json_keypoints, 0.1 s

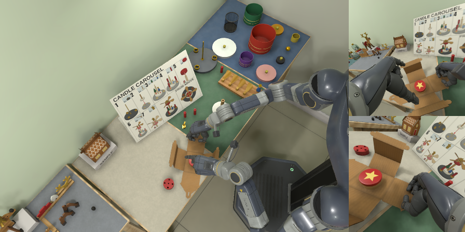R 524 -98 0, 0 34 -94, 100 0 0, 4, tips 17 33 106, 18 61 108, 6 44 74, -10 40 66, -22 39 59. L 492 39 155, 21 -33 -92, -98 -6 -21, 72, tips 15 12 123, 15 -106 123, 6 -44 74, -10 -40 66, -21 -39 59. Base. Camera 469 409 1363, 13 -41 -90, -98 -18 -5
{"right": {"points": [524.3, -139.0, 112.5, 512.3, -97.7, -0.2, 536.6, -97.6, -0.2], "thumb": [17.5, 33.2, 106.2], "index": [18.0, 61.0, 107.6], "middle": [6.4, 43.9, 74.0], "ring": [-9.7, 40.3, 65.9], "little": [-21.5, 38.9, 59.3]}, "left": {"points": [465.9, 79.1, 264.9, 446.6, 36.5, 145.2, 536.5, 41.7, 164.2], "thumb": [15.1, 12.2, 123.0], "index": [14.7, -106.0, 123.5], "middle": [6.5, -43.9, 74.4], "ring": [-9.8, -39.9, 65.9], "little": [-21.3, -39.0, 59.4]}, "base": [0.0, 0.0, 0.000]}

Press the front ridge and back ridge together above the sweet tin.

{"right": {"points": [523.7, -139.7, 106.4, 511.9, -98.3, -6.3, 536.0, -98.3, -6.2], "thumb": [17.6, 33.7, 106.7], "index": [18.2, 60.3, 108.2], "middle": [6.3, 44.0, 73.9], "little": [-21.3, 39.1, 59.5]}, "left": {"points": [465.9, 79.1, 264.8, 446.2, 36.5, 145.1, 536.7, 41.7, 164.2], "thumb": [14.5, 13.1, 122.6], "index": [14.7, -106.2, 123.4], "middle": [6.4, -43.9, 74.0], "ring": [-9.8, -40.0, 65.6], "little": [-21.4, -39.1, 59.4]}}
